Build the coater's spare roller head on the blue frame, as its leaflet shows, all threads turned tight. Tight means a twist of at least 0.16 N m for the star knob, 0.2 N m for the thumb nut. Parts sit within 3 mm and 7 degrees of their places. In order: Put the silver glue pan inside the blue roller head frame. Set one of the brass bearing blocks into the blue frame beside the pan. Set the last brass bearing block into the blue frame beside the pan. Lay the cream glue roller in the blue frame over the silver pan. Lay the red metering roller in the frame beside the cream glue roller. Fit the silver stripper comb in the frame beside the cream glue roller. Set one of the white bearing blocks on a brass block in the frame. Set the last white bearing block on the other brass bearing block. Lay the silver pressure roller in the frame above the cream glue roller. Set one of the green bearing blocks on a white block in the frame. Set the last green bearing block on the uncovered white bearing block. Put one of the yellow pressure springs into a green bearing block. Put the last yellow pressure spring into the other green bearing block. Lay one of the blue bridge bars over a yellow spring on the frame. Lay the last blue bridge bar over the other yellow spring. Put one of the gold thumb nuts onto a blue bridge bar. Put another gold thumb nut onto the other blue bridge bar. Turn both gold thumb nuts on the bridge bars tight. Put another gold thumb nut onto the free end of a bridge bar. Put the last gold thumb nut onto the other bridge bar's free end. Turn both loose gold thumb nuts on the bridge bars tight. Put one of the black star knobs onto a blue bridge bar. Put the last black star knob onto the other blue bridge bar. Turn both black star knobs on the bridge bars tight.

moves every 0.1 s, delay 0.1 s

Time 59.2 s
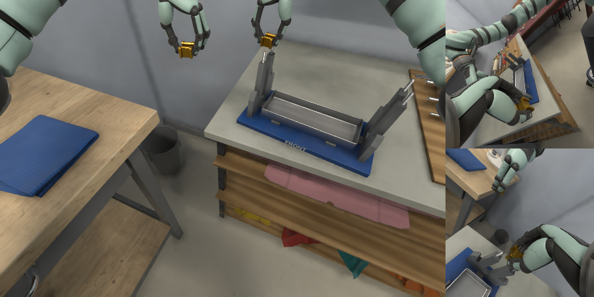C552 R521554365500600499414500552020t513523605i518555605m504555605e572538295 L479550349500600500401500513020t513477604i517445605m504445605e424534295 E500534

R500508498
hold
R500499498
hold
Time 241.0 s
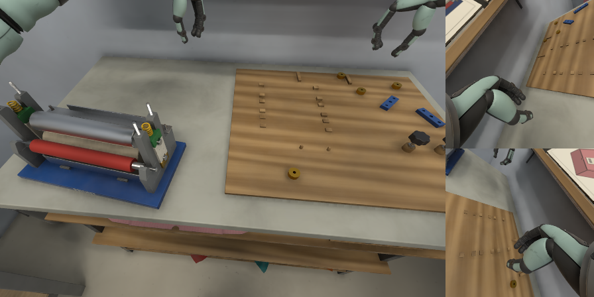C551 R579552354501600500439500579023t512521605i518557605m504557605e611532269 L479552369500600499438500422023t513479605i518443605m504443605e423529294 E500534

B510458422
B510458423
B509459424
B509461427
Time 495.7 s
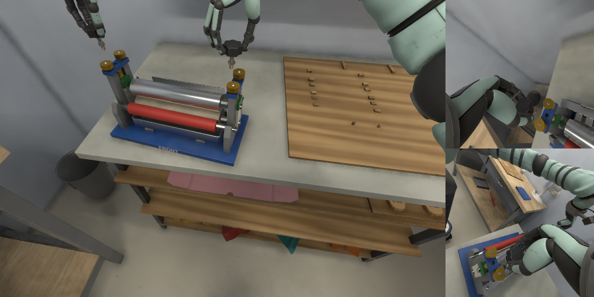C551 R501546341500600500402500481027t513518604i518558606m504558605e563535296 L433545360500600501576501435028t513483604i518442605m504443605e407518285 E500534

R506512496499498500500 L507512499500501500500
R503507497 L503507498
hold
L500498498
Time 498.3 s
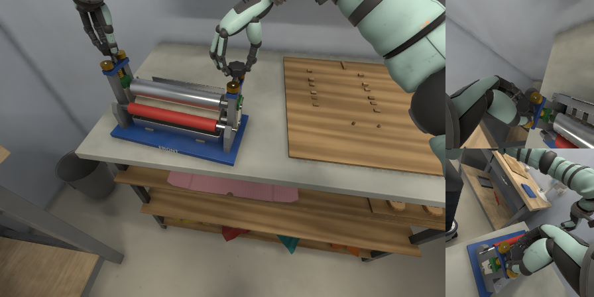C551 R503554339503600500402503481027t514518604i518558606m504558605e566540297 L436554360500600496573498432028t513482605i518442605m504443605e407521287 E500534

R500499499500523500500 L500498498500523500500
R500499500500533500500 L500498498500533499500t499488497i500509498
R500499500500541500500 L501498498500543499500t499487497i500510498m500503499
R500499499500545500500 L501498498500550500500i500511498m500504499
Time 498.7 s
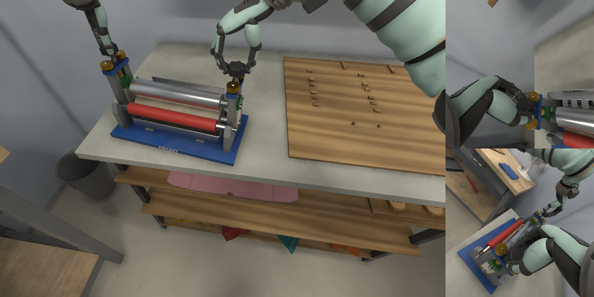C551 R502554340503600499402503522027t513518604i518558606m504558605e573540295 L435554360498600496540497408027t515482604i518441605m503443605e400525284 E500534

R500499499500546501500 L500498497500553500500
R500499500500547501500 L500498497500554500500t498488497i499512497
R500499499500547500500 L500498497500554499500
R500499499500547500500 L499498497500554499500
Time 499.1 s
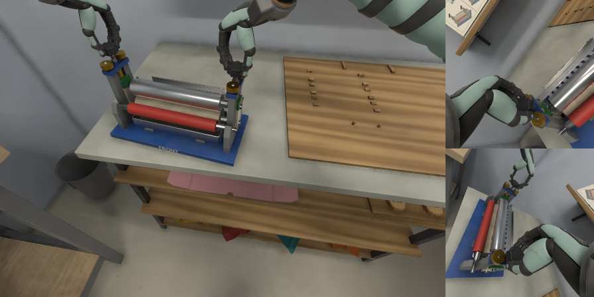C551 R502554340501600497440503580027t513518604i518557606m504558605e580533292 L436554360495600499462497408027t514480604i519440606m503442606e391534281 E500534

R500499499500547500500 L499498497500554500500
R500499499500547500500 L499498497500552500500
R500499499501547500500 L499498497500543499500
R500499499501547500500 L499498497500532500500
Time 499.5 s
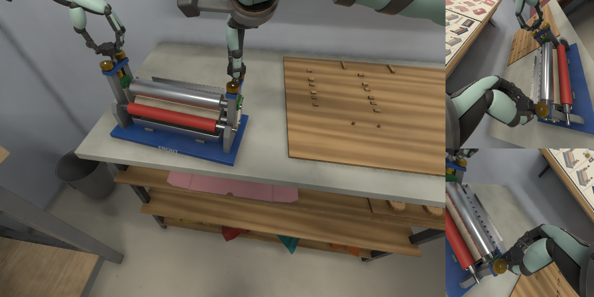C551 R502554340499600497508503600027t512518604i518557605m504558605e572519290 L435554359497600502408498462027t513480604i519440606m503442606e398539286 E500534

R500499499500547500500 L499498497500518501500
R500499499500546500500 Lt499490498m501507498
R500499499501538500500
R500498498501528500500
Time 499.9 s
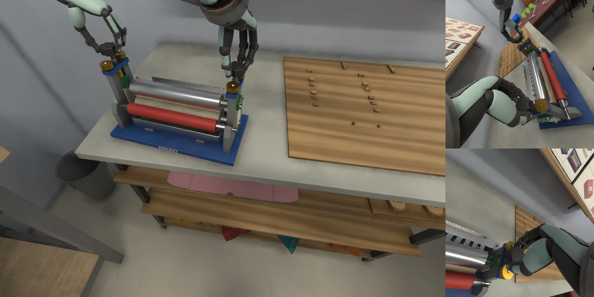C551 R502554340498600498570503571027t512518604i518557606m504558605e554507287 L436554359497600503401498483027t513480604i519440606m503441606e406537290 E500534

R500498498500515500500
R499498499500505500500 L499498497500500500500
hold
hold
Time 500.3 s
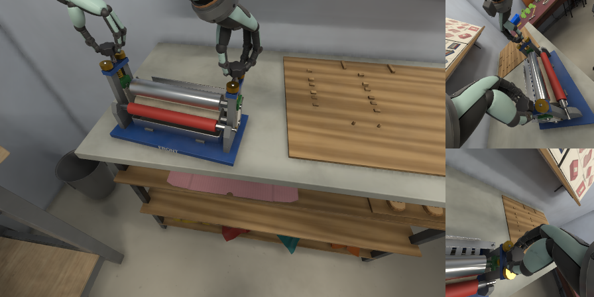C551 R502554340498600499583503556027t511518604i518557606m504559605e546504284 L435554359498600504401498483027t512480604i519441606m503441606e405537290 E500534

R500499498500498500500t503511498i499493499m500496499 L498498497499499500500t500492498i499509498m500505498
R500499498500497500500t501504500i500498500m500499500 L498498497499497500500t500497499i500503499m500502499
R500499498500494500500t500499500i500501500m500501500 L499498497500494501500t500501500i500499500m500499500
R499499498500489500500t499499500m500501500 L499498497500489501500t500502500i500499500m500499500
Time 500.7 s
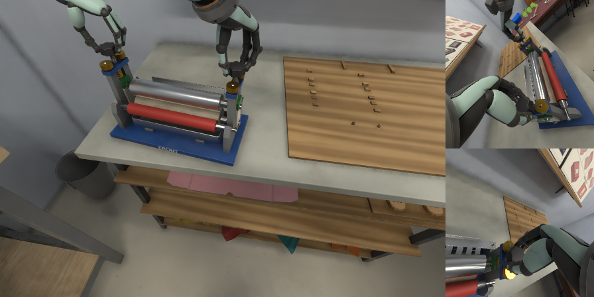C551 R502554340498600499581503559028t512518605i518558606m504559605e547504285 L435554359498600503402498480028t512480604i519439606m503440606e405537290 E500534

R499499498500478500500t499498500i500502500m500502500e522513509 L500498498500478500500t500503500i500499500m500499500
R500499499500468500500t499497500i500502500m500502500 L500499499500467500500t500503500i500499500m500499500
R500499499500461501500t500494500i500506500m500506500 L500499499500459500500t500506500i500495499m500495499
R500499499500456501500t501496500i500506500m500506500 L500498499500455499500i499495499m500494499
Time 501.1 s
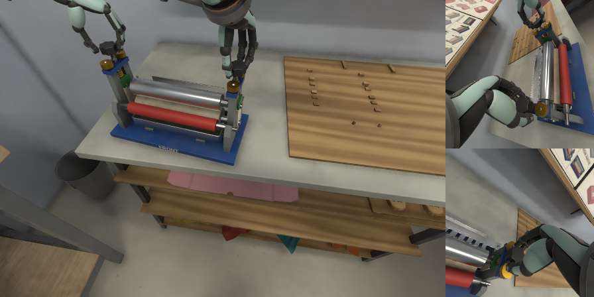C551 R502554340499600498552503585034t511515605i518561606m504562605e556508287 L435553359496600502416497445034t512483604i519436606m503437606e397539286 E500534

R501498498500454500500 L501498499500454499500t501504500i498496499m501495499
R501498498500454500500i500502499m500501500 L502498500500454499500i498499500m500499500
R502499499500454501500t501500500 L502498500500454500500i499501500
R502499499500454501500 L502498499500454500500i500502500m500502500
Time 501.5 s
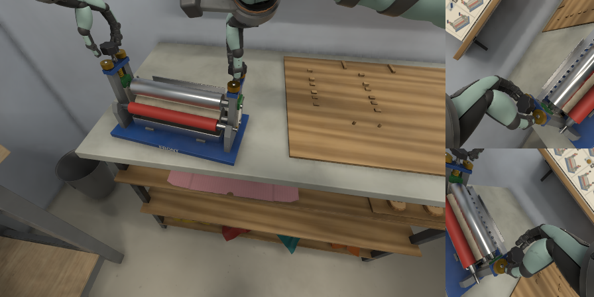C551 R502554340500600497485503599042t512512605i518566606m504567605e573520291 L435553360496600499472497404043t513487604i517432605m503432605e391535280 E500534

R502499498499454500500 L502498499500454500500
R501499498499454500500 L501498500500454500500
R501499499500454500500 L500498500500454500500
R501499499500454500500 L500498499500454500500
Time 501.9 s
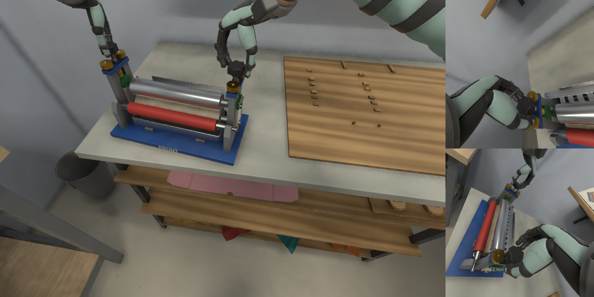C551 R502553340502600497425503566042t512512605i518567605m504567605e580533292 L435553360498600496540497409042t513488604i518434605m503434605e397527283 E500534

R500499498500454500500 L500498499500454500500
R500499498500456500500 L500498499500456500500
R500499498500463500500 L500498498500463500500
R500498498501472501500 L501497498501472501500
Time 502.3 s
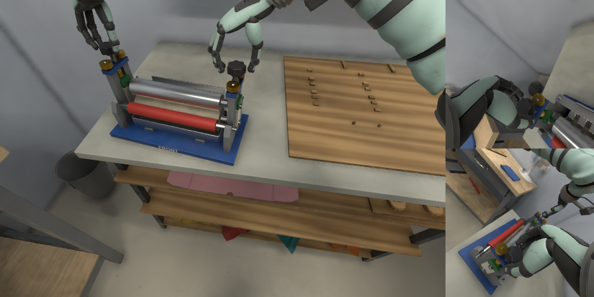C551 R503554339503600499400503505042t512512605i518567605m504567605e573539295 L435553360501600496589497454042t513488604i518434605m503434605e412519288 E500534

R500498498501485500500 L501497498501484501500
L501498498500495500500
hold
R500499499500500500500
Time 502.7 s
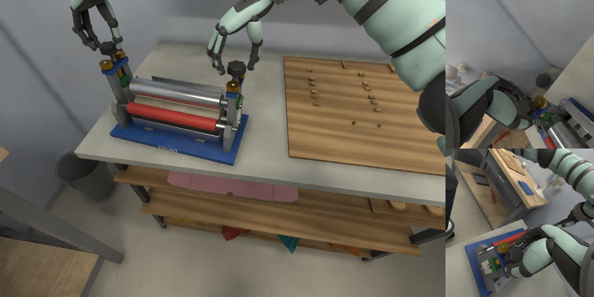C551 R503553339503600500401503485042t512512605i518567605m504567605e568539296 L435553360501600496596498472042t513488604i518434605m503434605e420517289 E500534

hold
hold
hold
R501498498
L500499497
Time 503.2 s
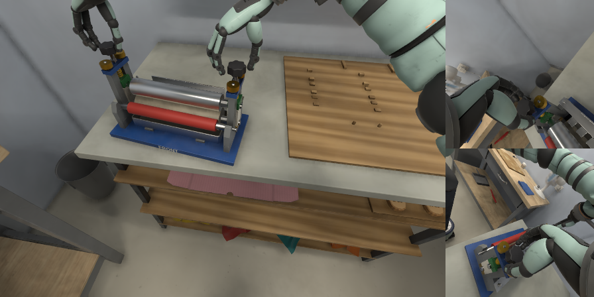C551 R502554339503600500401502485042t512512605i518567605m504567605e568539296 L435553360501600496596498472042t513488604i518434605m503434605e420517289 E500534

hold
hold
hold
R500499499500501500500t500506500i500495500m500494500 L500499498500501500500t500495500i500505500m500506500
R500499498500502500500t500511500i500489500m500489500 L500499498500502500500t500489500i500511500m500511500
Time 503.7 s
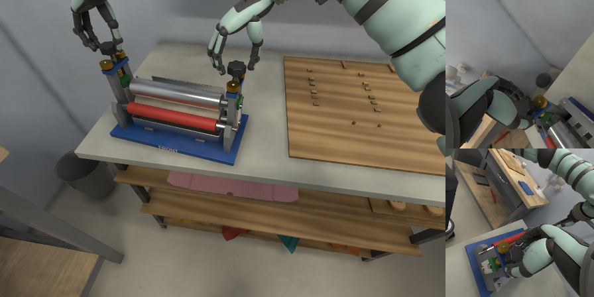C551 R503554339503600500401502485042t512512605i518567605m504567605e568539296 L435553360501600496596498472042t513488604i518434605m503434605e420517289 E500534

R500498498500504500500t500512500i500488500m500488500 L500498498500504500500t500488500i500512500m500512500
R500498499500507500500t500501500i500499500m500499500 L500498498500507500500t500499500i500499500m500499500
R500498499501512500500t501505498i499499499m500501499 L500498498500512500500t500496499i500498499m500497499
R500498499500518500500t502511497i499496498m500500498 L500499498500518500500t500490497i500502498m500499498
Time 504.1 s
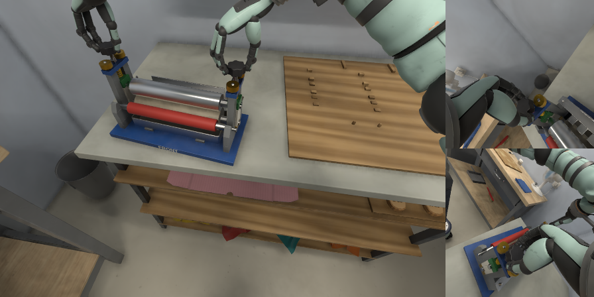C551 R502554339503600499400503491029t512517605i519560606m504559606e569539296 L435553360501600496594498466030t513484605i518441606m503442606e418517289 E500534

R500499499500527500500t502513496i499493498m500497498 L500499498500527500500t500488497i500506498m500502498
R499498499500537500500t502512497 L499498498500537499500i500505499
R499498499500544500500t501513497i499491498m500495499e516492494 L499498498500545499500t499488498i500508499m500505499
R499498499500549500500 L499498498501549500500
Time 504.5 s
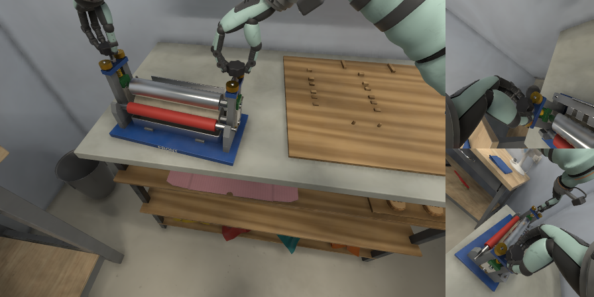C551 R502554339503600498405503532029t513519604i518561605m504559605e576538294 L435553360499600496573497432029t515482604i518440604m503440604e406521286 E500534

R498498499500551500500 L499498498501551500500
R499498499500551500500 L499498497500552500500
R499498499500551500500 L499498497500552499500
R499498500500551500500 L499498497500551499500
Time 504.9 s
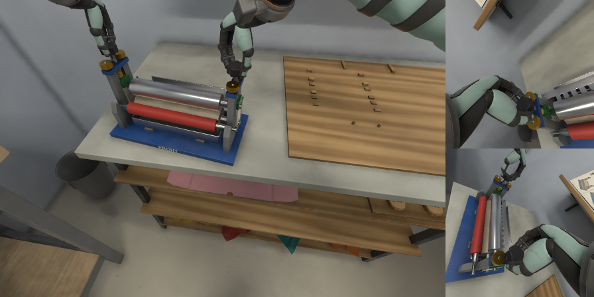C551 R502554340501600497453503588028t512519604i518560605m503559605e579528291 L436554359496600497505498400029t515481604i518440605m503440605e393531281 E500534

R499498500500551500500 L499498497500551500500
R500498499500552500500 L499498498500552500500
R500498499500552499500 L498499498500552499500
R500498499500549499500t504515497i500493499m500497499 L499498497500550499500
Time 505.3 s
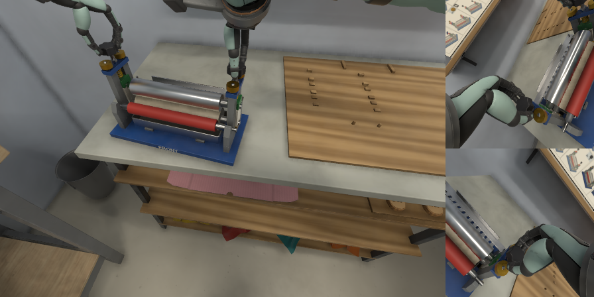C551 R502554340498600497529503596028t511518604i518559605m503558605e566513289 L435553359495600500434497425029t514480604i518439605m503439605e392538282 E500534

R500497499500541500500 L499498497500542500500
R500497499500531500500 L499499498500531500500t500491498i499511498m501507499
R499497499500517499500 L500498498500517500500
R499497499500506499500 L500498497
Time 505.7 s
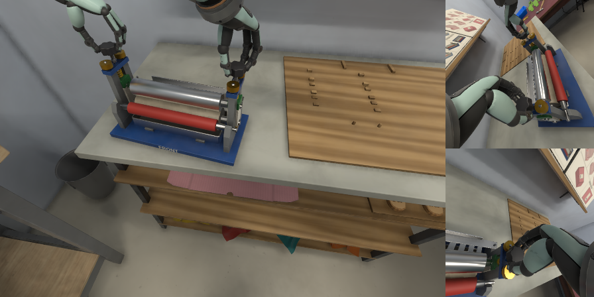C551 R503554340497600499579503561028t511518604i518559605m503558605e548504285 L435554359498600503402499478029t513479604i518438605m503438605e404538289 E500534

R499498499500501500500 L499499497500501501500
hold
Rt504511498i500495499m500498500 Lt501493498i499508498m501505498
R499498499499499500500t501504500i500498500m500499500 L499499498500499500500t500498500i500503500m500502500
R499498499499497500500t500499500i500501500m500501500 L499498498500497500500t500501500i500499500m500499500
